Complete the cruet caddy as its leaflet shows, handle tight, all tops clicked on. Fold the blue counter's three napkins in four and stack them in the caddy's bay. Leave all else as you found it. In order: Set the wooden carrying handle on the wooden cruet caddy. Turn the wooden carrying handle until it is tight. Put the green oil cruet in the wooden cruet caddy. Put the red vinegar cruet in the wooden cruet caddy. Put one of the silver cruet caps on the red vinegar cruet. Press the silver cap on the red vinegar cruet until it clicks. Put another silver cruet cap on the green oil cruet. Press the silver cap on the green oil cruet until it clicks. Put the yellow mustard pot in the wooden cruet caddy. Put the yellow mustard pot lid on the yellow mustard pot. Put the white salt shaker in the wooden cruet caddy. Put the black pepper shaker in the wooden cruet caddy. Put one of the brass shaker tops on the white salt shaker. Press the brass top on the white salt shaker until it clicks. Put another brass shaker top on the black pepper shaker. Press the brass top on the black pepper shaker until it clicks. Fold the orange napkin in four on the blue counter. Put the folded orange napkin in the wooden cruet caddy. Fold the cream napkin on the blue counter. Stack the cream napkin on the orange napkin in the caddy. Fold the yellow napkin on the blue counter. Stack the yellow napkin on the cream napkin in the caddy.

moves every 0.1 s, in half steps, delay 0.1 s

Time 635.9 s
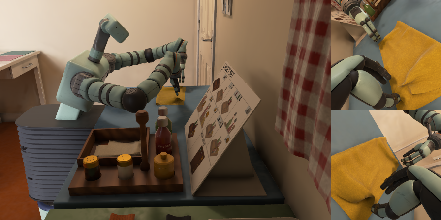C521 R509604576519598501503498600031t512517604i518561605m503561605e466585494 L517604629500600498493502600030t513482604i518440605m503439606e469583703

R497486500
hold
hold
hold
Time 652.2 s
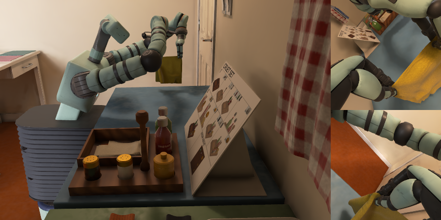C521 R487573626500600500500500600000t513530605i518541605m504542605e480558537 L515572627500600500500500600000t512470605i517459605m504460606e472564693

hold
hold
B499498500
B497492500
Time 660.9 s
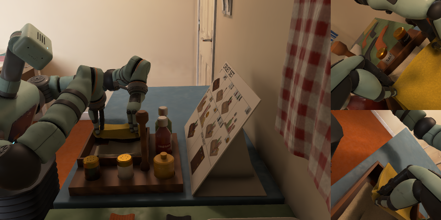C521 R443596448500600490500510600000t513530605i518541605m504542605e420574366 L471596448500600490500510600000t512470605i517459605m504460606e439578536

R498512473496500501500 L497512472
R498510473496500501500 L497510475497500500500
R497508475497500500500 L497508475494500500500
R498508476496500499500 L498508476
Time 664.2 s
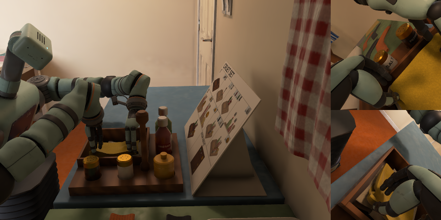C521 R443602435500599486500514599024t512521605i518558605m503558605e411576358 L471602436500599486500514599025t512480604i518442605m503442605e439581526

R497476503 L496472504
R497474503 L497470503
R497472503 L496466504
R499470501 L496464510500498500500
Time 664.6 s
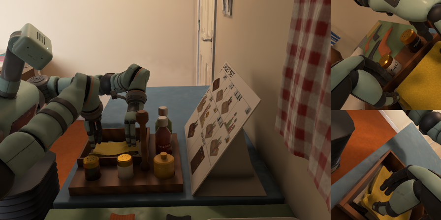C521 R442597435500599486500514599024t512521605i518558605m503558605e412573359 L470596436500599486500514599025t512480604i518442605m503442605e439578526

R499468504503504500500 L495464526503496500500
R499464507504508499500 L492464540506494500500
R496462510506510500500 L491466550507492501500
R494462511507512499500 L492468554507490501500
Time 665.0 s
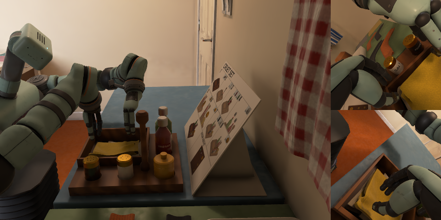C521 R442590437500599489505511599024t512521605i518558605m503558605e412570359 L469589444500599490495510599025t512480604i518442605m503442605e439573532

R497464511507516499500 L491468555507490501500
R496464513508516500500 L491468555508492500500
R496466513508514500500 L489470554508492500500
R497468511508514497500 L491470552507492501500
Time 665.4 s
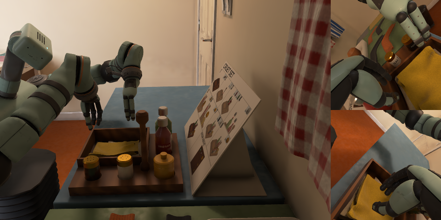C521 R442583439499600495516505599024t512521605i518558605m503558605e411567359 L468582456501600495488505599025t512480604i518442605m503442605e437567541

R496474510507512499500 L492474545507492501500
R496478507506510500500 L495478537507494501500
R497482506504508499500 L496482527504496501500
R497486506501506499500 L496488518
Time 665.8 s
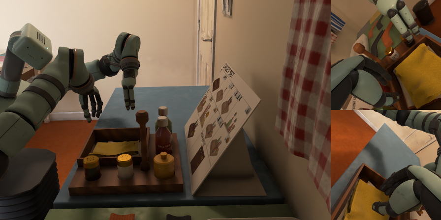C521 R442578441500600500524500597024t512521605i518558605m503558605e410566359 L467578464500600500483500599025t512480604i518442605m503442605e435564547

L496492510500498500500
hold
hold
L497498500
hold
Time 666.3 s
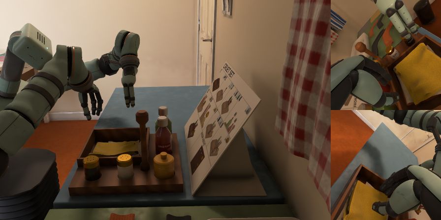C521 R442578441500600500526500597024t512521605i518558605m503558605e410565359 L466577465500600500482500598025t512480604i518442605m503442605e435563548

hold
R496492499500502500500t500495500i500505500m500505500 L494494511500498500500t500506500i500494500m500494500
R493488496500504500500t500489500i500511500m500511500 L489492523500494500500t500511500i500488500m500488500
R490482493500508500500t500484500i500516500m500516500 L482488538500488500500t500516500i500483500m500483500
R489480492500510500500t500482500i500518500m500518500 L479484553500484500500t500518500i500482500m500482500
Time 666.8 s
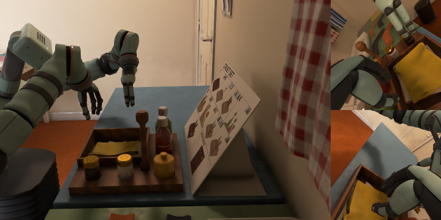C521 R441576440500600500528500596037t512515605i518565605m503565605e409564358 L465577468500600500479500598039t512486604i518435605m503435605e433562553

R486478492500510500500t500481500i500518500m500518500 L474480564500480500500t500519500i500482500m500482500
R486474489500512500500t500482498i500513500m500517500 L470480574501478501500t500517499i500485499m500484500
R484472487500514500500i500510498 L468478578501476501500
R484470485500514500500 L468476578500476500500e450482568
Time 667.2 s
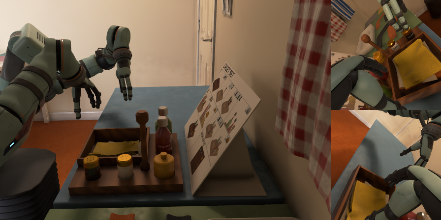C521 R438571438500600500536500593081t512493604i518586605m503586606e405561357 L459573483500600500464500593081t512508604i518413605m503413606e425559568

R484470485500514500500 L468476578500476500500
R483470486500514500500i500503499 L468478578501476501500
R484472485500514500500 L470480577501476501500
R487472485500514500500 L473478574501476501500
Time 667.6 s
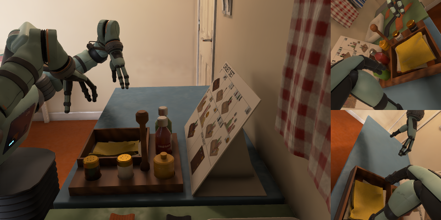C521 R435565434500600500546500589081t512489603i518587605m503590605e400558355 L453569500501600500447501585081t512511603i518411604m503410605e412556583

R487476487500512500500 L473478568501478501500
R487478490499508499500 L475482560501482501500
R489482492500508500500 L479484550500484500500
R491484492499508501500 L483486540500488500500
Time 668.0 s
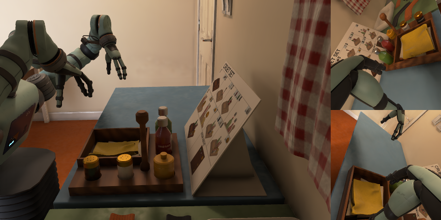C521 R433561431500600500554500584081t512489603i518588605m503590605e397556354 L447565514500600500434500575081t512511603i518411604m503410605e401555591

R493488493 L488490527501492501500
R493490496500502500500 L490494519501494501500
L494494509
R497496500500502500500
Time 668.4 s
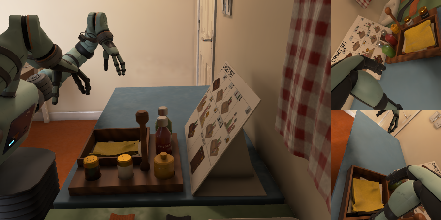C521 R432559430500600500557500582081t512489603i518588604m503590605e396555354 L445564520500600500429500571081t512511603i518411604m503410605e397555593

hold
hold
R497496500
hold
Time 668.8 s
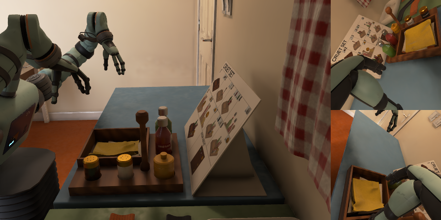C521 R432559430500600500557500582081t512489603i518588605m503590605e396555354 L445564520500600500429500571081t512511603i518411604m503410605e398555593

hold
L499498499
hold
hold
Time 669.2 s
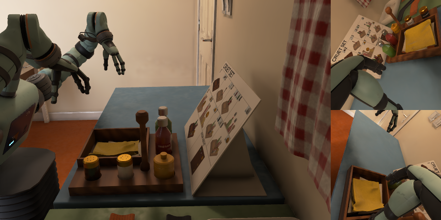C521 R432559430500600500557500582081t512489603i518588604m503590605e396555354 L445564520500600500429500571081t512511603i518411604m503410605e398555593

hold
hold
hold
hold
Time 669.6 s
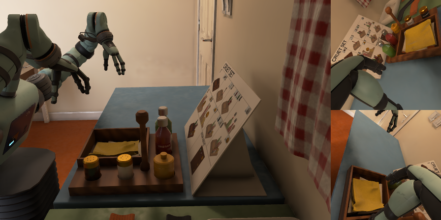C521 R432559430500600500557500582081t512489603i518588604m503590605e396555354 L445564520500600500429500571081t512511603i518411604m503410605e398555593

done
